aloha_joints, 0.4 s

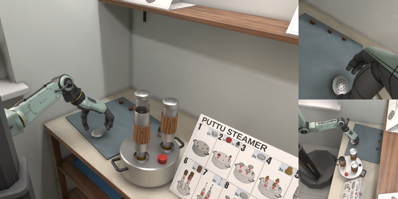R joints 47 -4 101 -27 -71 47, 335 -380 67, -1 0 -100, -2 -100 0, 70, tips 19 12 149, 27 101 150, 5 101 150, -17 100 145. Torso joints 827. Base. Camera -641 -213 752, 80 -35 -49, -38 -92 3
[0.820, -0.070, 1.763, -0.465, -1.241, 0.823, 0.61, 0.019, 0.012, 0.149, 0.027, 0.101, 0.150, 0.005, 0.101, 0.150, -0.017, 0.100, 0.145, 0.827, 0.000, 0.000, 0.000]

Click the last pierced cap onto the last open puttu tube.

[0.823, -0.069, 1.692, -0.476, -1.174, 0.856, 0.60, 0.019, 0.012, 0.149, 0.027, 0.100, 0.150, 0.005, 0.101, 0.150, -0.017, 0.100, 0.145, 0.827, 0.000, 0.000, 0.000]
